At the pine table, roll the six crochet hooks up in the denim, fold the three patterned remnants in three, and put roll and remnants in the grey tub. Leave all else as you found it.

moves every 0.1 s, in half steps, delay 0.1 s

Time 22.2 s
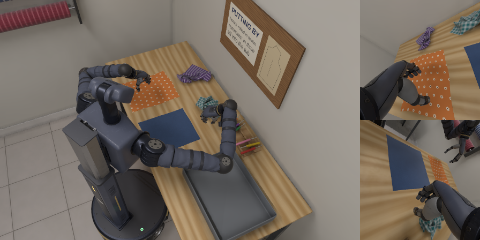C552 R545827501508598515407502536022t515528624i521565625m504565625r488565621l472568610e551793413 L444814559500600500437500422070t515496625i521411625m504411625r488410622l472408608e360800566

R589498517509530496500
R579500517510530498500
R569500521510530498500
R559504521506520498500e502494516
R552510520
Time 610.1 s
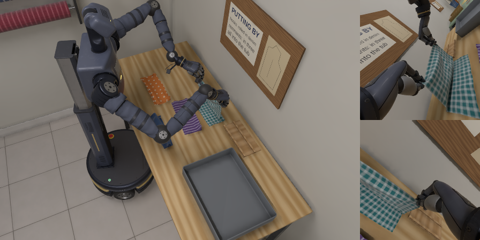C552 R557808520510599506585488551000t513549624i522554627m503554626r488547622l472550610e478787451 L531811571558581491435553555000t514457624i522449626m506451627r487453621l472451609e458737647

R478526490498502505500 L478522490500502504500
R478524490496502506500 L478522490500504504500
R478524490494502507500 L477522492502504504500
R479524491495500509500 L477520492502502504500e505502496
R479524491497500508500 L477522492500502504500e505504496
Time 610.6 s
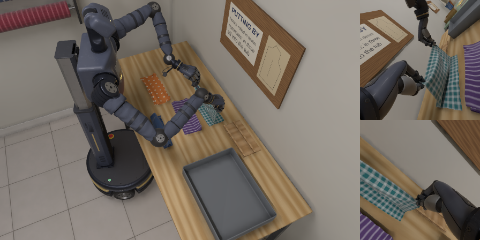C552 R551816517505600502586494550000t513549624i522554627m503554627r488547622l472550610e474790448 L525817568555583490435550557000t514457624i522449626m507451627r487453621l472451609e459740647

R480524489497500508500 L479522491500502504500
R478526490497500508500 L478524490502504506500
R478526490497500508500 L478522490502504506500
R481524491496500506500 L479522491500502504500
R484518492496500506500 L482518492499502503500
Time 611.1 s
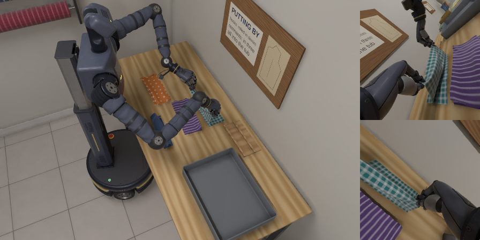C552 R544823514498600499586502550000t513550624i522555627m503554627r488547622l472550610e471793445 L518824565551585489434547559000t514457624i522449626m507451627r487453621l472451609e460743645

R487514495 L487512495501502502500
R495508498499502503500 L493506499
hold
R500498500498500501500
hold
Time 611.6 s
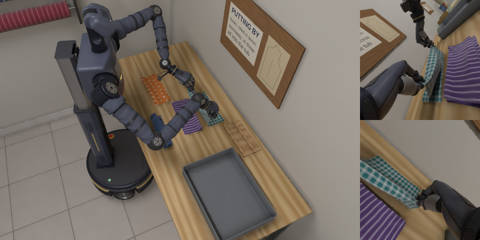C552 R543825513496600498587505549000t513550624i522555627m503554627r488547622l472550610e470793445 L517826564550586489434546560000t514457624i522449626m507451627r487453621l472451609e461744645

hold
hold
R507502501 L503506501499502503500
R513506505499500503500 L506514504498504505500
R518512508496502506500 L509520507498506505500
R524514510496502506500 L512522508498508505500
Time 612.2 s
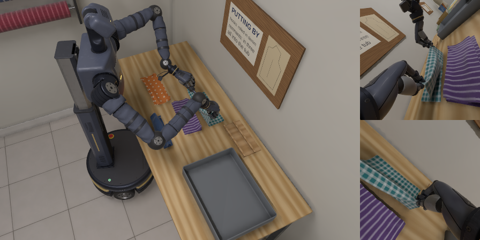C552 R544826514495600497587506550000t513550624i522555627m503554627r488547622l472550610e471793446 L517827565548587487434545560000t514457624i522449626m507451627r487453621l472451609e461745645

R524514512496502506500 L518520512496508506500
R524514510496502506500 L524516512496508506500
R524516510496502506500 L527514513496508506500
R524516510496502506500 L528512514497508508500
R524518510496502506500 L528514514497510508500
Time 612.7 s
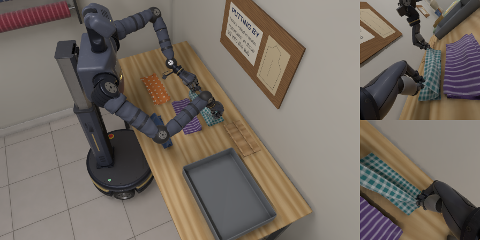C552 R550830516488599494587513548000t513550624i522555627m503554627r488547622l472550610e476791454 L523832567543588481437544564000t514457624i522449626m507451627r487453621l472451609e459749647

R524516510496502506500 L525516513497512508500t506468483
R522518510495502509500 L524518512497512508500
R522520510495502509500 L524516512497510508500
R522520510495502509500 L525516513497510508500
R524520510495504509500 L525518513497510508500
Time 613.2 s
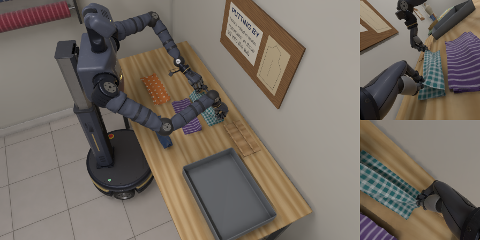C552 R556835519480598490586522546000t513550624i522555627m503554627r488547622l472550610e481789464 L529836570534591475440541569000t514457624i522449626m507451627r487453621l472451609e455759649

R522520510494502507500 L524520516497510508500
R522520510495500504500 L524518516495510509500
R521520509497500503500 L523518514495510509500
R523520508499500503500 L522516510495510509500
R519516505499500503500 L518514508497508508500
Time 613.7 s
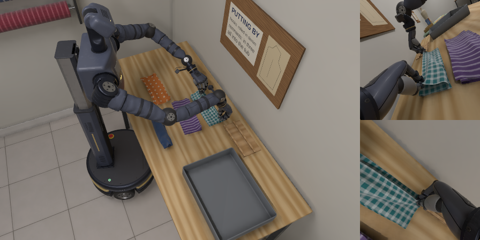C552 R561840522474596487585529544000t513550624i522555627m503554627r488547622l472550610e485784476 L536841573524592469444539573000t514457623i522449626m507451627r487453621l472451609e450778646

R512512504 L513510505498504505500
R505506502498502501500
hold
hold
hold
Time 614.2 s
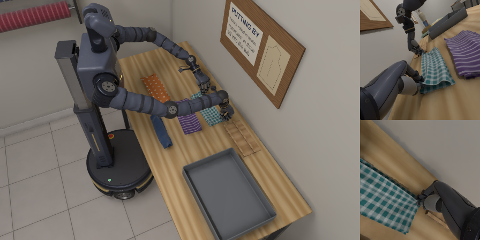C552 R564843523472595486585531543000t513550624i522555627m503554627r488547622l472550610e487780484 L539843574519592466445539574000t514457623i522449626m507450627r487453621l472451609e452782643

hold
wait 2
R502500499i497476489
Rt505524488i498481492m501492495r500504500l500503500 Lt504476488i498516493m498507495r500497501l500497500
R504498500t503501497i499498498m501502497r500511501l499511501 L501500502t502496497i499500498m498496498r500492500l499488501
R505496502t502485500i498510499m501512499r499521502l500516500 Lt502513501i501490500m499485499r499483500l500485500
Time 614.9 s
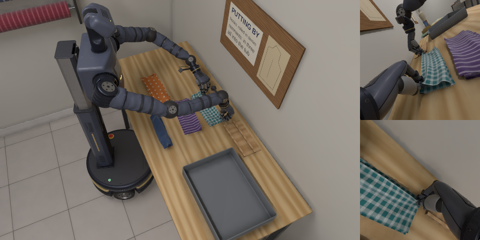C552 R564843523472595486585531543000t514550624i525555627m503555627r488547622l472550610e487780484 L539843574519592466445539574000t513457623i520448626m506450627r487452622l472450609e452782643

R506496504t500476500i494512498m501512499r500514500l500516500 L501498502t503518501i503485499m500486499r500487500l500485500
R505498502t501474501i497513498m500510500r500508499l501509499 L499498503t501518501i501485499m500486499r501491500l501492499
R505496502t499487501i499506500m500503500r501504498l501505499 L499498503t500508501i500492500m500494500r501494500l501494499
Rt499497500r500503499 L499498503i500499500
R505496502t500502500i500499500 L499496503t500499500l500498500
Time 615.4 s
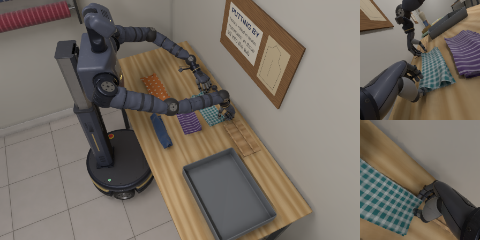C552 R566843523472595486585531543029t515524624i521569625m504568625r487566622l472569609e488777487 L539843575519592466445538574028t515475624i521431625m504432625r488435622l472432609e451782643

R504496500t500502500i500499500 L499496503t500499500
R503496501i500499500 L501498502500502500500e494512496
Le487530490
Le485534489
Le485534489
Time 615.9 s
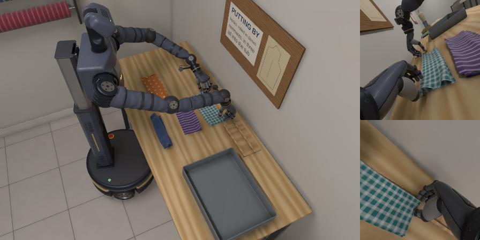C552 R567842523472595486585531543026t515526624i521567625m504567625r487568621l473570609e488776488 L539843576519592466445539574027t515474625i521433625m504432625r488432622l472430609e450784642

R500500500 Le485536485
Le483538481
Le484536478
Le486538476
Le485538474
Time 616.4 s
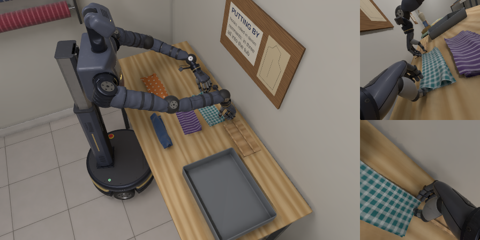C552 R567842523472595486585531543026t515526624i521567625m504567625r487568621l473570609e488776489 L539843576519592466445539574027t515474625i521433625m504432625r488432622l472430609e446794638

Rt500498500i500502500m500502500r500502500l500502500 Lt500502500i500498500m500499500r500498500l500498500e487536473
R502492499501500497500 L499492503e490522482
R506482498504500494500 L498484505e493508494
R507468497505500491500 L499468509
R506458498505500491500 L498458510
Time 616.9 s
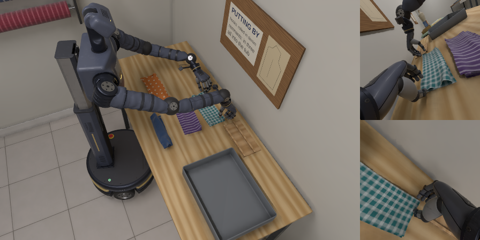C552 R568840523474596487585529543030t515524624i521569625m504569625r487570621l473572609e488777486 L539841577519592466445539574030t515476625i521431625m504431625r488430622l472428609e443801633

R505458496505500491500 L496456512
R503464497505500491500 L498462512500498500500
R501476497504500494500 L500476506499490503500
R501490497502500495500 L501490502501480508500
R500498500503500497500 L499500498502474510500
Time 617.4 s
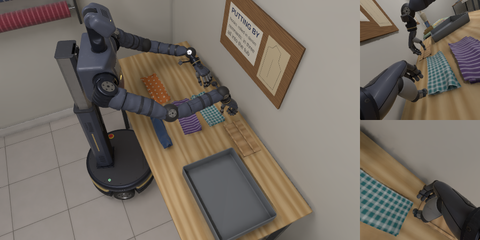C552 R569831523482598491587520544030t515524624i521569625m504569625r487570621l473572609e487779477 L538831579519592467443538572030t515476625i521431625m504431625r488430622l472428609e442798637

R498500501504502498500 L502500499502470510500
R498500501504502498500 L502500499501468513500
R500500500504500498500e498502490 L501500497501468513500
R500500500504500498500e498502490 L503498497502468510500
R498498501503502497500e497504488 L503498497503468512500
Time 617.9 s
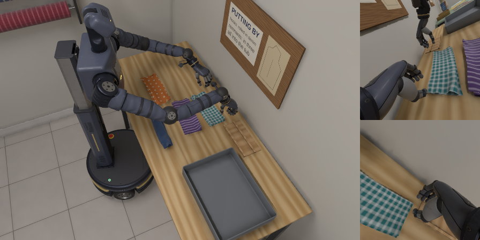C552 R569831523484599494588517544030t515524624i521569625m504569625r487570621l473572609e487781475 L539831579518595473421530554030t515476625i521431625m504431625r488430622l472428609e440798640

R496500502503502497500 L503498497503468512500
L502500499502468510500
R497502503504500498500 L504500498502468510500
R497500503504502498500 L503500497503468512500
R497500503504502498500 L503500497503468512500
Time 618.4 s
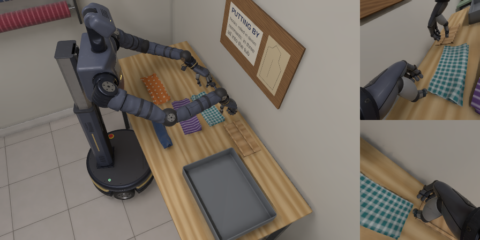C552 R569831524486599497589514544030t515524624i521569625m504569625r487570621l473572609e486782472 L539831579515597480406520528030t515476625i521431625m504431625r488430622l472428609e441800636

R497500503 L505500496503466512500
R495502504503500497500 L505498496503466512500
R495500504503502497500 L505498496502468510500
R495500504504502498500 L504500494502470510500
R493502505504500498500 L506502493503470512500
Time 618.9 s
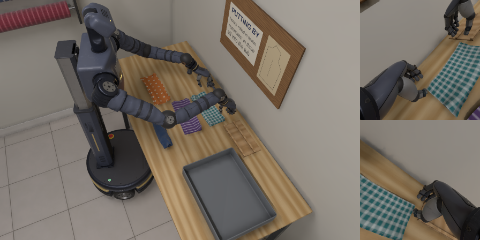C552 R568831525489599500590510543030t515524624i521569625m504569625r487570621l473572609e485784471 L540831578509599486400509498030t515476625i521431625m504431625r488430622l472428609e445803628

R492502508504500498500 L506500493503468512500
R492502508504502498500 L505500491503468512500
R492500508504502498500 L507500491503468512500
R492502508503502497500 L507502491503470512500e529490466
R494502507 L506500493502474510500
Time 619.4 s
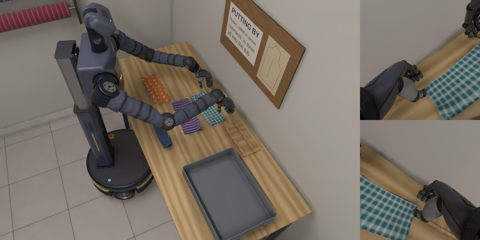C552 R566831527490599504590508542030t515524624i521569625m504569625r487570621l473572609e483786469 L542832576502599489405498469030t515476625i521431625m504431625r488430622l472428609e451804617

R495502504502500499500 L505500496502480506500
L502498495502490504500
R498498501 L499500498
R498498501
hold
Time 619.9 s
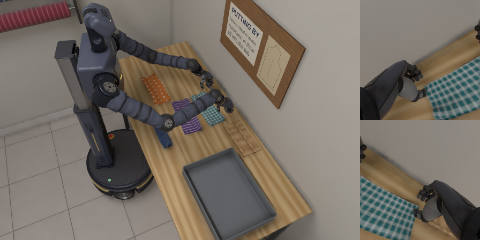C552 R565832528491599505591506542030t515524624i521569625m504569625r487570621l473572609e482788469 L542832575498600490411494455030t515476625i521431625m504431625r488430622l472428609e455802612

Rt500497500i500504500m500504500r500503500l500504500 Lt500503500i500497500m500497500r500497500l500497500
R498508501t500493500i500507500m500507500r500507500l500507500 L498506496t500507500i500493500m500492500r500493500l500493500
R497514499501498497500 L500514494501500497500
R497522499502496495500 L498524490502500495500
R497528497502496495500 L497528488502500495500
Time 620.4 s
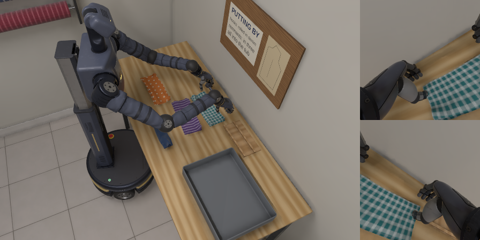C552 R565835528493600506590504543043t515518624i521576625m504576625r487577621l473578609e481789468 L542835574500600491411496455043t515482625i521424625m504424626r488424622l472421609e454803611

R496530500502496495500 L497530488502500495500
R496530500502496495500 L497530493504500494500
R496530500503498497500 L496530495
R495530498 L497528499
R497526499 L497526499
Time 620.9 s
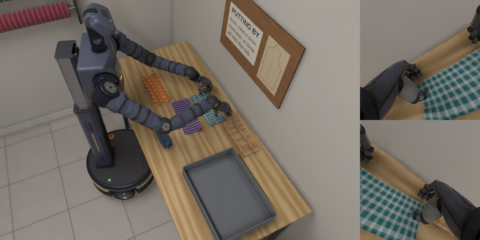C552 R564842528496600507589500545044t515517624i521576625m504576625r487577621l473579609e479793467 L542842572503600493411500455044t515483625i521424625m504423626r488423622l472421609e452806610

R498520501 L497522499
R498518501 L498518501
R500514500 L498514501
R500508500 L500508500
R500504500 L500506500
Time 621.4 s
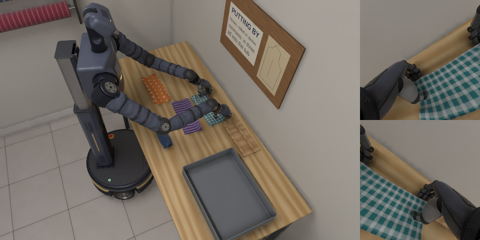C552 R563847528496600508589500545044t515517624i521576625m504576625r487577621l473579609e478795468 L541847572503600493411500455044t515483625i521424625m504423626r488423622l472421609e450807610

R500506500
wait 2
R499506498t501503500i500499500m500499500r500494500l500494500 L497506499t501498500i500502500m500502500r500501500l500501500
R497506497t501508500i500496500m500498500 Lt501497500i500503500m500503500r500503500l500503500
Rt501515498i500493499m500496499 L497506499t501493499m500502499r500506500l500506500
R497506499t502519496i500491498m500495499r500497500l500498500 L497506499t500497500i500502500m500503500r500503500l500503500
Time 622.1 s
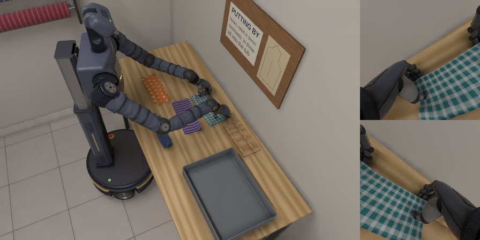C552 R563847527496600507589500545038t515521624i521573625m504575625r487572621l473573609e478795468 L541847572503600493411500455040t515481624i521426625m504425625r488425622l472423609e450808609

R499504498t502522494i500489498m500493499r500497500l500497500 L497506499t501494500i500502500m500502500r500505500l500504500
R499504498t501513496m500494499r500496500l500496500 L497506499t501486497i500507499m500504499l500503500
R497502497t500504500m500495500r500495500l500495500 L496506500t503474493i499513497m500507498r500504500l500504500
Rt499497502i500499500l500496500 L496506500t503474492i499514497m500508498r500503500l500504500
R497502499t499494503i500501501m500499501r500499500l500499500 L497502499t501485495m500507499r500504500l500504500
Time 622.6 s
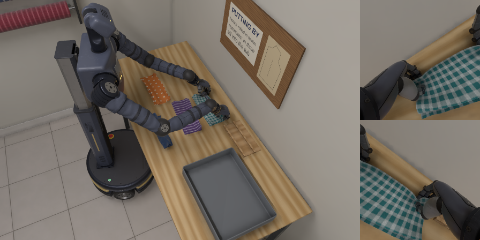C552 R562847527496600508589500545008t517541620i521562623m504566624r487565621l472567609e477796467 L540847572503600493411500455004t517456619i520439623m504434623r488433622l472430609e450808610

R495502498t499489503i500504502m500501501r500501500l500501500 L497500497t500498500i500504500m500505500r500505500l500505500
Rt499487503i500505501r500503500l500503500 L497500497t499504503i500502501m500502501r500505500l500505500
R497502497i500502501m500499501r500501500l500501500 L497500499t499505503i500501501r500504500
R497504497t499493502 L497500499t499507503i500499501m500499501r500501500l500501500
R497504497t500501501i500499500m500501500r500496500l500496500 L497502499t499510503i501496501r500498500l500498500
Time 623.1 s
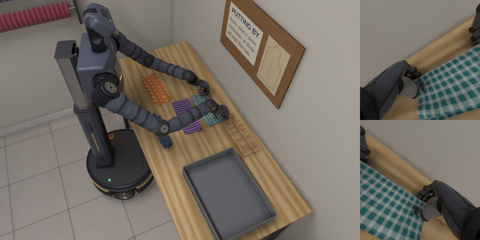C552 R562847527496600508589500545022t516530623i521566625m504566625r487567621l472569609e476796466 L539847571503600493411500455004t516458621i520441624m504438624r488439622l472436609e449808609

R495504498t500511498i500495499m500498499r500495500l500495500 L497502499t499511503i501495501m500498501r500497500l500497500
R495506498t501518494i500491497m500496498 L496502500t499510503r500497500
Rt501516495m500495499r500497500 Lt499509502
Rt501506498i500496499l500498500 L500504500500500500500t499508502
Rt500498501i500500501m500499500 Lt499508501
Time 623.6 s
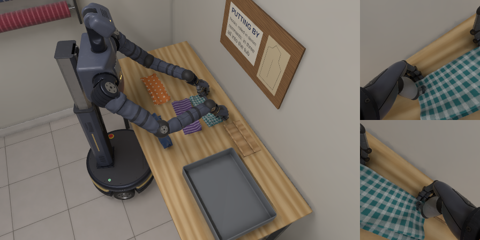C552 R561847526496600508589500545001t516545620i521559623m504563624r487561621l472564609e476796465 L539847571503600493411500455017t515468624i521436625m504436625r488435622l472434609e449809610

Rt499496502i500501501m500500501r500498500l500498500
Rt499494503l500498500 L497506499t500507501
Rt499494503i500502501r500498500
R499502498l500498500
Rt500496501r500498500
